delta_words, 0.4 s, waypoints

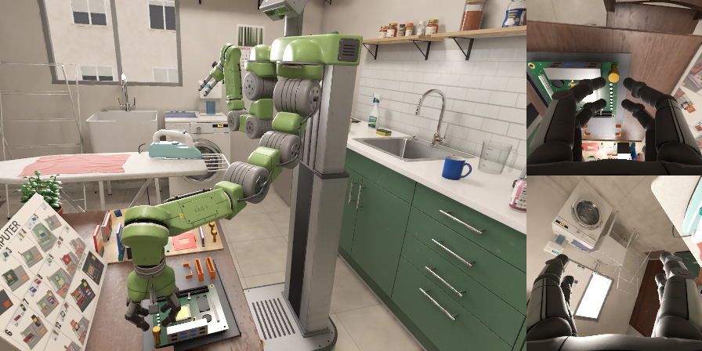R -262 126 1723, -44 62 65, -55 39 -74, 126, tips 18 -74 147, 18 74 147, -18 74 147, -18 -74 147. L -220 545 556, -7 98 17, -94 -1 -33, 24, tips 19 20 147, 18 -20 147, -18 -19 146, -18 20 147. Base. Camera 1381, 1 34 94, 100 -4 0

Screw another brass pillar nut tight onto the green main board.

R right 0 tipaway 0t500500500i500500500m500500500r500500500 L left 33 up 28 away 64 ccw 17 open 1t500500500i500499500m500499500r500501500 B500500500
